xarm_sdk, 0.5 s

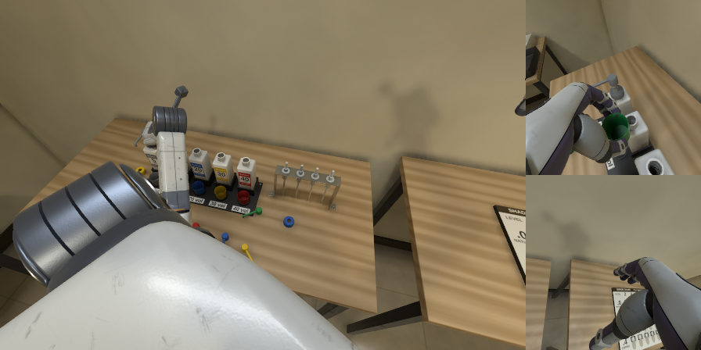R 624 -26 573, 0 0 -100, 100 0 0, 96, tips 15 -12 123, 21 106 124, 4 106 125, -13 107 122, -28 104 102. L 292 658 243, 32 20 -93, 47 -88 -3, 35, tips 15 -21 124, 24 -70 126, 7 -71 125, -10 -42 56, -22 -41 51. Base. Head 44 52. Camera 103 52 774, 44 42 -79, 69 -72 0
right.set_servo_cartesian([624.0, -25.8, 573.5, 180.0, 0.0, 90.0])
right.set_gripper_position(850)
right.move_thumb(15.0, -12.0, 123.1)
right.move_index(21.1, 105.6, 124.2)
right.move_middle(4.0, 106.3, 125.3)
right.move_ring(-12.5, 106.7, 121.6)
right.move_little(-28.1, 104.4, 102.2)
left.set_servo_cartesian([291.8, 658.1, 243.5, -178.2, -22.2, 27.2])
left.set_gripper_position(308)
left.move_thumb(14.5, -20.7, 124.3)
left.move_index(23.5, -69.9, 125.7)
left.move_middle(6.6, -70.9, 125.4)
left.move_ring(-10.0, -42.2, 56.3)
left.move_little(-21.7, -41.4, 51.4)
base.move(0.0, 0.0, 0.0)
head.move(43.9, 52.2)

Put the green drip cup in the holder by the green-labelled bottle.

right.set_servo_cartesian([624.5, -25.9, 573.2, 180.0, 0.0, 90.0])
left.set_servo_cartesian([251.1, 666.2, 125.4, -177.8, -22.0, 27.0])
left.set_gripper_position(176)
left.move_thumb(15.9, -33.1, 122.0)
left.move_index(22.6, -63.3, 124.5)
left.move_middle(6.4, -65.7, 123.8)
left.move_ring(-10.5, -41.7, 56.7)
left.move_little(-21.2, -41.0, 51.7)
